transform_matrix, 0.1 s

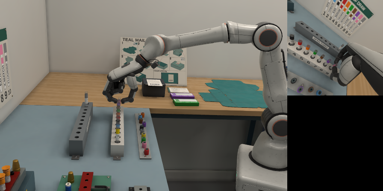R 706 145 78, 6 2 -100, 92 39 6, 3, tips 24 48 154, 26 82 156, 9 64 89, -14 61 79, -31 60 72. Camera 268 1184 514, 29 -90 -33, -95 -32 6
matrix: -0.390 0.919 0.055 0.706 0.921 0.389 0.019 0.145 -0.004 0.058 -0.998 0.078; gripper: 0.003; thumb: 0.024 0.048 0.154; index: 0.026 0.082 0.156; middle: 0.009 0.064 0.089; ring: -0.014 0.061 0.079; little: -0.031 0.060 0.072

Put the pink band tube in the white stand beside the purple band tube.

matrix: -0.390 0.919 0.057 0.706 0.921 0.389 0.019 0.145 -0.005 0.060 -0.998 0.080; gripper: 0.012; thumb: 0.024 0.043 0.154; index: 0.025 0.090 0.156; middle: 0.009 0.063 0.097; ring: -0.014 0.060 0.083; little: -0.031 0.058 0.077
